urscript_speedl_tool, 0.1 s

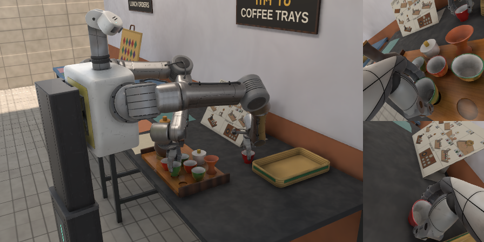R 290 784 1566, 1 100 0, 11 0 99, 50, tips 13 14 134, 26 80 135, 7 80 135, -11 47 60. L -62 757 1419, -2 100 0, -30 -1 -95, 49, tips 13 -17 134, 26 -82 136, 7 -82 136, -11 -47 60. Base. Camera 828, -1 36 93, 100 4 0

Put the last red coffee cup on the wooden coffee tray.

speedl(in_tool([0.000, 0.000, 0.000, 0.00, 0.00, 0.00]), a=5) # right
rq_move(169) # right
set_thumb([0.000, 0.000, 0.000]) # right
set_index([0.000, 0.000, 0.000]) # right
set_middle([0.000, 0.000, 0.000]) # right
set_ring([0.000, 0.000, 0.000]) # right
speedl(in_tool([0.002, -0.003, 0.019, 0.00, 0.00, 0.00]), a=5) # left
rq_move(171) # left
set_thumb([0.000, 0.000, 0.000]) # left
set_index([0.000, 0.000, 0.000]) # left
set_middle([0.000, 0.000, 0.000]) # left
set_ring([0.000, 0.000, 0.000]) # left
set_base([0.000, 0.000, 0.00])
